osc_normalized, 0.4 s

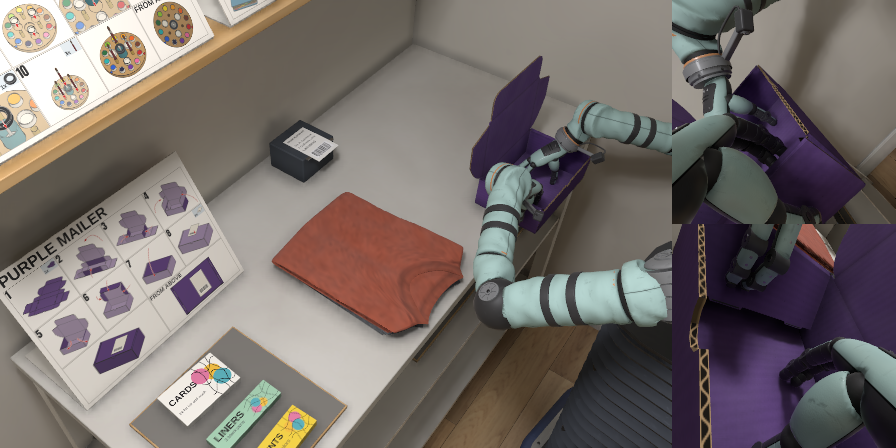R 504 -143 14, 1 0 -100, 63 77 1, 70, tips 13 -2 105, 17 79 106, 3 82 105. L 453 -18 42, 2 -13 -99, -10 99 -14, 46, tips 13 -13 105, 18 -73 105, 3 -70 105. Base. Camera -23 1058 1140, 49 -48 -72, -70 -71 0

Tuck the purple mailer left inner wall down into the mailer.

[0.000, 0.000, 0.000, 0.000, 0.000, 0.000, -0.35, 0.000, 0.000, 0.000, 0.000, -0.010, 0.003, 0.000, 0.000, 0.000, -0.005, 0.020, -0.048, 0.121, 0.013, -0.002, 0.16, 0.001, -0.041, -0.004, 0.000, 0.042, 0.000, -0.001, 0.038, -0.001, 0.000, 0.000, 0.000]
